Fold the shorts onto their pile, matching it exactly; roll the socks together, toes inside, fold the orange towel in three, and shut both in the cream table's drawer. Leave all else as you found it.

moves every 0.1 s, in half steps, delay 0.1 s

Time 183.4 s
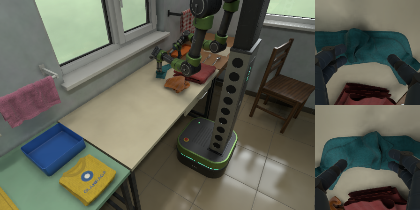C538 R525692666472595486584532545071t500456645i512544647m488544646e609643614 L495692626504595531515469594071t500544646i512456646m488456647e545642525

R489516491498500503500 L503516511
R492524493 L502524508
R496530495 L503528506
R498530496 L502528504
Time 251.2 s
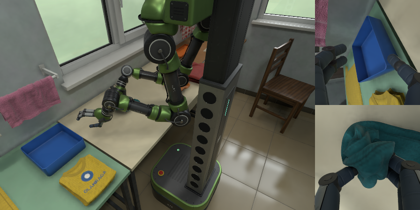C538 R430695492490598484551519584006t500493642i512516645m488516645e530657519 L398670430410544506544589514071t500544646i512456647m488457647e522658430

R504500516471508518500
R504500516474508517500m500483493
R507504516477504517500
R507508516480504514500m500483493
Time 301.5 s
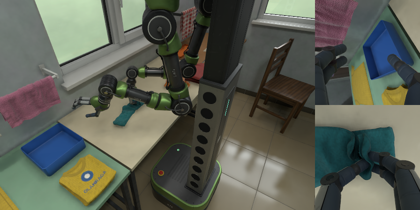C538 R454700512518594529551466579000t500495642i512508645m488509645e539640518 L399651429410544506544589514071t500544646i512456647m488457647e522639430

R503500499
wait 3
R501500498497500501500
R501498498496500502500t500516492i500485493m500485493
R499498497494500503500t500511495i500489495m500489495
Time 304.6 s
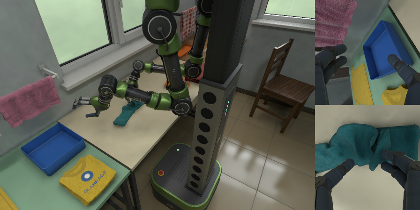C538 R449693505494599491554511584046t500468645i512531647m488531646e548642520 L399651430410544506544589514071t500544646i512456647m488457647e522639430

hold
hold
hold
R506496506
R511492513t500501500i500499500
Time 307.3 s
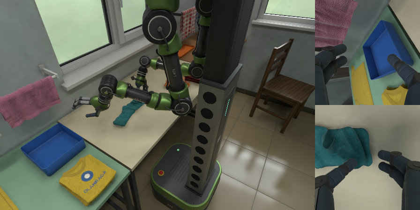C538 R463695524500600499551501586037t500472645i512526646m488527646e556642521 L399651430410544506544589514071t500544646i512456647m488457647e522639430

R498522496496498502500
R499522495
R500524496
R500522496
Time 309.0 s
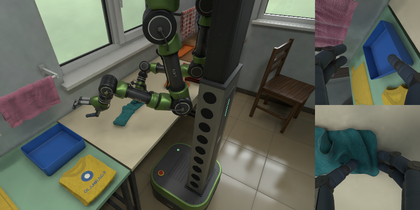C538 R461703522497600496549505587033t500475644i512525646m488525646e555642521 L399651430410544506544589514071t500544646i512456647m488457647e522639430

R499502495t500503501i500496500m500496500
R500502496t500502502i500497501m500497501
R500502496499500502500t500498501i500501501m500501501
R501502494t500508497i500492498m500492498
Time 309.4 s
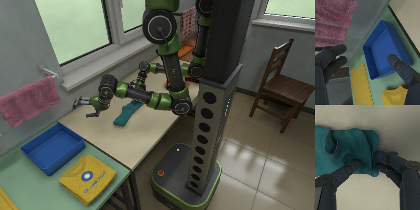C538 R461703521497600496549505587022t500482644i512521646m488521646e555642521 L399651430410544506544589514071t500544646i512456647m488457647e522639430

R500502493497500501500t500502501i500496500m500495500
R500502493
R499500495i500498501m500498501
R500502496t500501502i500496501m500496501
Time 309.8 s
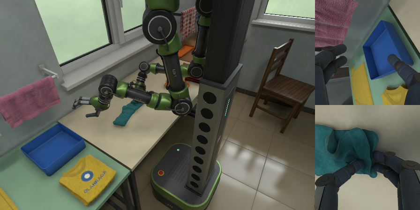C538 R460703520497600494549507587014t500486644i512517646m488516646e555642521 L399651430410544506544589514071t500544646i512456647m488457647e522639430

R499502497499500502500t500499501i500498500m500498500
R501502498t500505498i500495498m500495498
Rt500498501i500499500m500499500
Rt500503499i500495499m500495499
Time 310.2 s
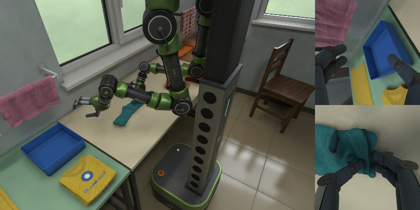C538 R460703520496600494549508587008t500488644i512513646m488513646e555642521 L399651430410544506544589514071t500544646i512456647m488457647e522639430

Rt500500502i500499501m500498501
Rt500502500i500497499m500497499
Rt500509496i500492497m500492497
Rt500501500i500498499m500497499
Rt500506498i500494498m500493498
Rt500512495i500490496m500489496
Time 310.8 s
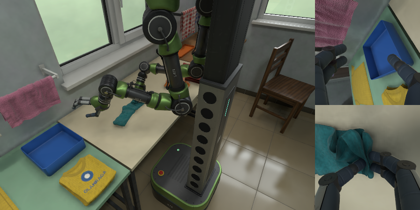C538 R460703520496600494549508587004t500490644i512510646m488511646e555642521 L399651430410544506544589514071t500544646i512456647m488457647e522639430

Rt500513494
Rt500499501i500500501m500499500
Rt500504498i500497499m500495498
Rt500503499i500497499m500496499
Rt500513494i500489495m500488495
Rt500522488i500482491m500481491
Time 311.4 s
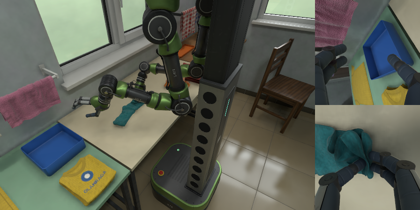C538 R460703520496600494549508587002t500490644i512510646m488510646e555642521 L399651430410544506544589514071t500544646i512456647m488457647e522639430

Rt500523487i500481491m500480490
hold
Rt500521488
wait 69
R503498499501500498500
R503494499
R501488498503500499500
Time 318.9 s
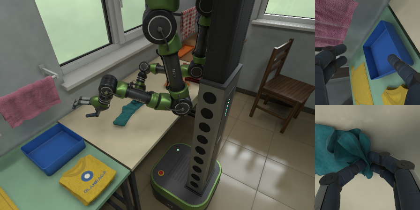C538 R460703519497600494549507587000t500492643i512509645m488509646e555642521 L399651430410544506544589514071t500544646i512456647m488457647e522639430

R499482497503500499500
R500478496504500498500
R500478493504500498500
R498478492506500497500
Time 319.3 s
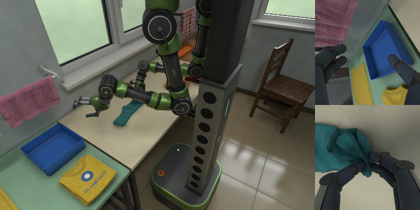C538 R460700519498600496549504587000t500492643i512509645m488509646e555642521 L399651430410544506544589514071t500544646i512456647m488457647e522639430

R497478489509500496500
R495478488509500496500
R494480487510500494500
R493482484511500493500
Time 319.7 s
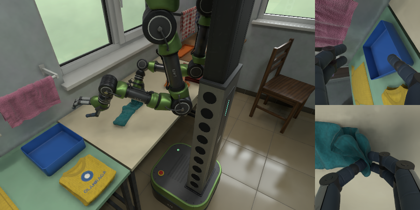C538 R459697517500600501550499587000t500492643i512509645m488509646e553642521 L399651430410544506544589514071t500544646i512456647m488457647e522639430

R491484483514500492500
R491486483514500492500
R491488483514500492500
R495492485513500494500
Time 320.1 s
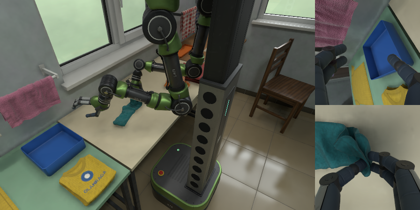C538 R457694515505599509549489586000t500492643i512509645m488509646e549642520 L399651430410544506544589514071t500544646i512456647m488457647e522639430

R495494488510500494500
hold
hold
hold
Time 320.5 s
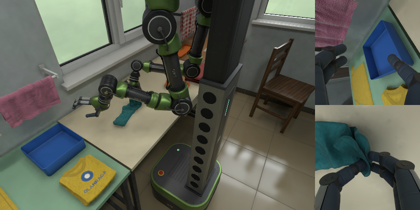C538 R456693513509599515549483586000t500492643i512509645m488509646e546641520 L399651430410544506544589514071t500544646i512456647m488457647e522639430

hold
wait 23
R499498497503500499500
R499496495508500498500
R495496488513500494500
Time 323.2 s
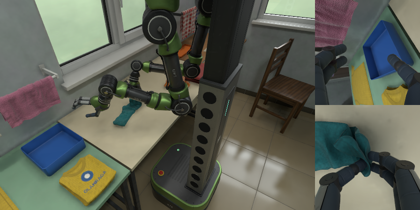C538 R456693513509598516549482585000t500492643i512509645m488509646e546641520 L399651430410544506544589514071t500544646i512456647m488457647e522639430

R493496484517500491500
R490496481520500489500
R490496478521500487500
R488498477524500486500
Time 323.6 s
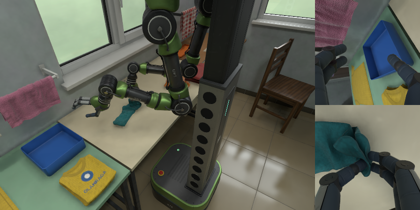C538 R454693510515595526547470583000t500492643i512509646m488509646e541641518 L399651430410544506544589514071t500544646i512456647m488457647e522639430

R490500478524500486500
R490502478524500486500
R490504478523500488500
R490506478523500488500
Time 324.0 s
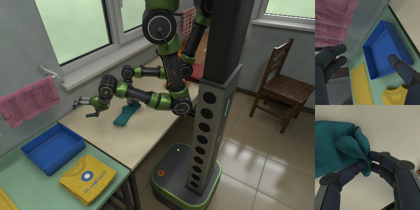C538 R452693507523589540544453577000t500493642i512509646m488509646e533638515 L399651429410544506544589514071t500544646i512456647m488457647e522639430

R490508481523498488500
R492510482520498489500
R491510483518500489500
R493512484517500491500
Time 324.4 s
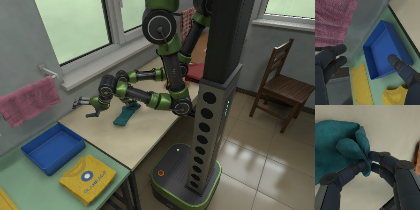C538 R450694503530580552539440570000t500493642i512509646m488509646e525635510 L398651429410544506544589514071t500544646i512456647m488457647e522639430

R494512487514500492500
R497512489513500494500
R500508493509500496500
R500504496
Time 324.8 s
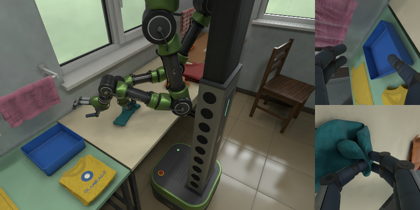C538 R449697501534573559536432564000t500493642i512509646m488509646e518632507 L398651429410544506544588514071t500544646i512456647m488457647e522639430

hold
R502498501500500500500
R502498501
hold
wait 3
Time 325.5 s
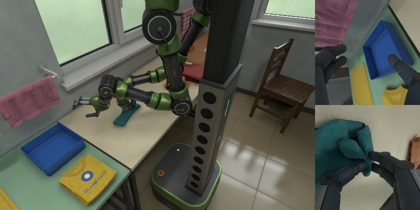C538 R449697501534572560536431563000t500493642i512509646m488509646e517631506 L398651429410544506544589514071t500544646i512456647m488457647e522639430

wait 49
R503500499496500502500
R501502498493500505500t500517491i500483492m500482492
R502502497487500506500t500513494i500487494m500487494
R501504494483500509500t500511496i500489495m500488495
R501504494480500511500t500507497i500492496m500492496
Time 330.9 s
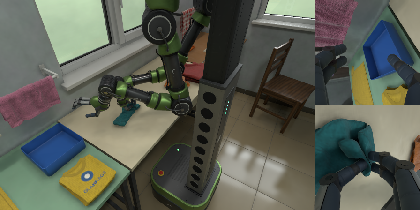C538 R449697500533575557537434565000t500493642i512509646m488509646e518632507 L398651429410544506544589514071t500544646i512456647m488457647e522639430

R500502493476500514500t500498501i500500499m500500499
R500502496476500514500t500492502i500505500m500505500
R499500495476500514500t500491503i500506501m500506501
R499500495479500513500t500490502i500508501m500508500
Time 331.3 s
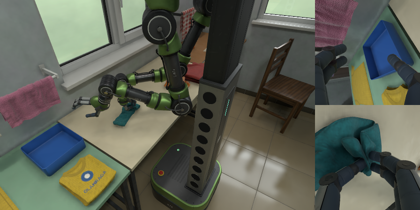C538 R448698499526585546542447574004t500490644i512511646m488511646e524635510 L399651429410544506544589514071t500544646i512456647m488457647e522639430

R499500495479500513500
R500500493477500512500i500504500m500504500
R499500495476500514500t500497500i500503500m500504500
R499498495476500514500t500497500i500503500
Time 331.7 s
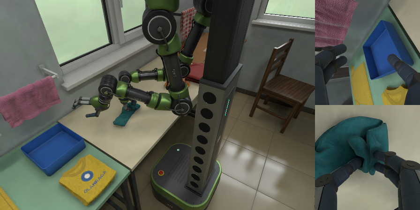C538 R447699497518593532546463581021t500480646i512519647m488518646e530638513 L398651429410544506544589514071t500544646i512456647m488457647e522639430

R499498495479500513500t500496500i500504500m500504500
R499498495480500511500m500503500
R500500493482500511500t500497500i500503500m500504500
R500500493483500509500t500497500i500503500m500504500
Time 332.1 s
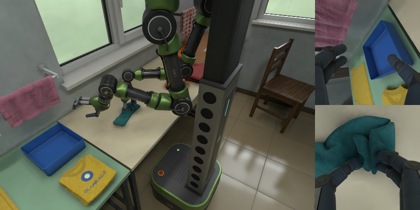C538 R446699496511597520548477585029t500477646i512522647m488522646e533639515 L399651429410544506544589514071t500544646i512456647m488457647e522639430

R498498492486500508500t500497500i500503500
R498498492486500508500t500496500i500504500m500504500
R497498494486500508500
R498498496487500506500t500496500i500504500m500504500
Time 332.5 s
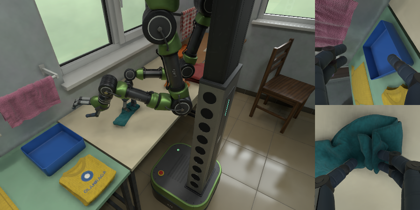C538 R446699494506599511549488586036t500473646i512526647m488526646e536639516 L399651429410544506544589514071t500544646i512456647m488457647e522639430

R499496497489500507500i500503500m500503500
R501494498490500506500
R503490499493500505500t500498500
R504484500493500505500i500501500m500501500
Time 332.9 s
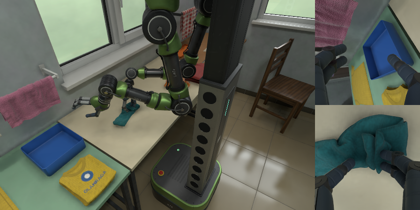C538 R445698493502600503549497587044t500469646i512530647m488530647e539640518 L399651429410544506544589514071t500544646i512456647m488457647e522639430

R503480502493500505500
R503476502494500503500
R502476501496500502500
R502478501496500502500
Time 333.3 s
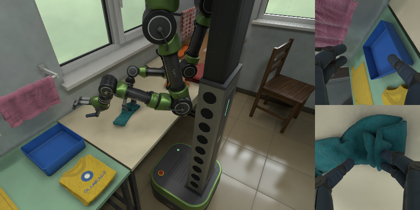C538 R445694493499600499549502587045t500468646i512530647m488530647e540640518 L399651429410544506544589514071t500544646i512456647m488457647e522639430

R502484501
R503490502
hold
hold
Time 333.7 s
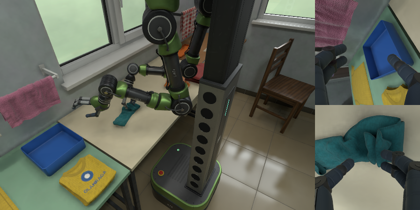C538 R445692494498600497549503587045t500468646i512530647m488530647e541641518 L399651429410544506544589514071t500544646i512456647m488457647e522639430

hold
hold
R503496506497500501500
R506492513496500502500t500501500i500499500m500499500
R511488525495498504500
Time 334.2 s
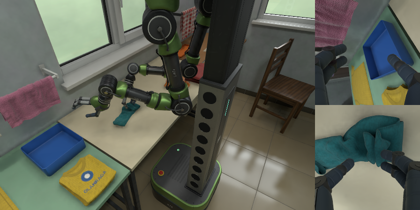C538 R445691495498600496549505587045t500468646i512530647m488530647e542641519 L398651429410544506544589514071t500544646i512456647m488457647e522639430

R516486532494498503500
R519488539493498505500t500502500i500499500m500499500
R522492542491498504500
R523498543491498504500t500505499i500496499m500497500
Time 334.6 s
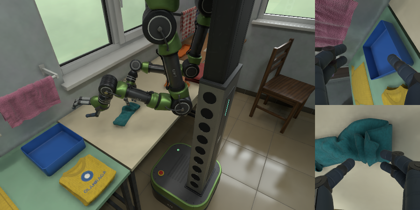C538 R448690501495600491548510587043t500470646i512529647m488529647e546641520 L399651430410544506544589514071t500544646i512456647m488457647e522639430

R522502542493500505500t500503500i500497500
R523508541493500505500t500504499i500497500
R523510536494500503500t500501500m500498500
R520510530495500501500m500499500
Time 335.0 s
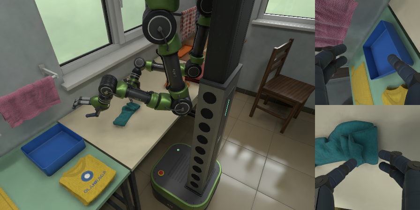C538 R452690508492599487547515587036t500473645i512527647m488527646e549642521 L399651430410544506544589514071t500544646i512456647m488457647e522639430

R516508521496500502500t500499500
R509504512
hold
R502500501
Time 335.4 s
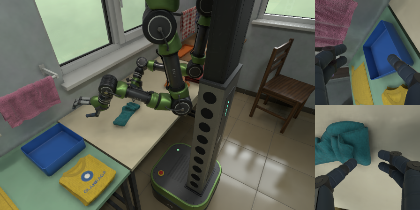C538 R454692511491598484547518586036t500473645i512526647m488526646e552642521 L399651430410544506544589514071t500544646i512456647m488457647e522639430

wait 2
R501502498i500499500
R499508497503500499500t500504499i500497499m500497499
R499514495504500498500t500502500i500498500m500497500
R499518495506500497500t500505499i500496499m500496499
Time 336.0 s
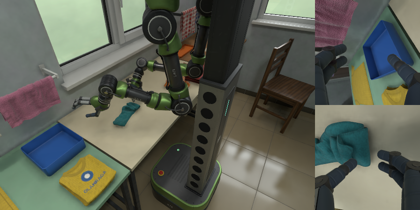C538 R453693511492599486547516587032t500475645i512524646m488524646e552642521 L399651430410544506544589514071t500544646i512456647m488457647e522639430

R499522495506500497500t500502501i500498501m500498501
R499524495506500497500t500504499i500496499m500497499
R499526495506500497500t500511497i500491498m500492498
R500526496506500497500t500501500i500499500m500499500
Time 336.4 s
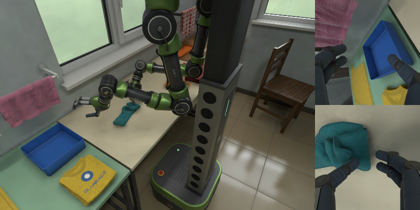C538 R453697510494599489548512587026t500478645i512521646m488522646e551642521 L399651430410544506544589514071t500544646i512456647m488457647e522639430

R499526497505500499500t500503500i500497500m500498500
R501524498504500498500t500495502i500503501m500502501
R501518498m500501501
R503514499503500499500
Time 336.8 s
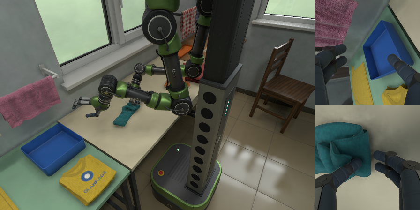C538 R453702510496600492548509587022t500480645i512519646m488520646e549642521 L399651430410544506544589514071t500544646i512456647m488457647e522639430

Rt500497502
hold
hold
Rt500496501
R503506499t500501500m500499500
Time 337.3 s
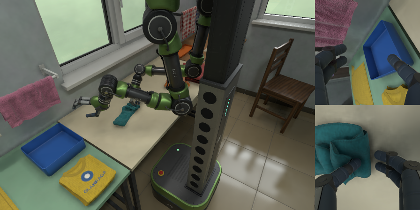C538 R453703510496600493548508588023t500480645i512520646m488520647e549642521 L399651430410544506544589514071t500544646i512456647m488457647e522639430

R501506498t500504499i500497500m500496499
R500506496500500500500t500500501i500501500m500499500
Rt500506499i500495499m500495499
R502504497498500499500t500501501i500498501m500498501
R502504497498500499500t500503499i500496499m500497499
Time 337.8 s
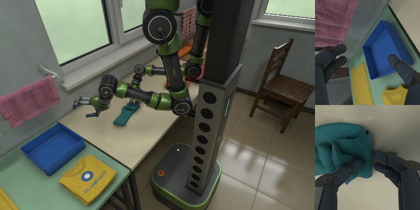C538 R452703509495600492548509587016t500484644i512517646m488517646e549642521 L399651429410544506544589514071t500544646i512456647m488457647e522639430

R500504496t500510496i500492497m500492497
R500504496503500499500t500499501i500499500m500499500
R500504496504500498500t500507497i500493498m500493498
R500502496505500499500t500514494i500488496m500488496
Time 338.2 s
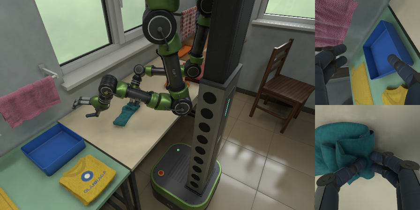C538 R452703508496600493548509587007t500489643i512513645m488513645e548642521 L399651430410544506544589514071t500544646i512456647m488457647e522639430

R500502496504500498500t500520489i500482492m500482492
Rt500516492
Rt500513494i500488496m500488495
Rt500511495i500491497m500489496
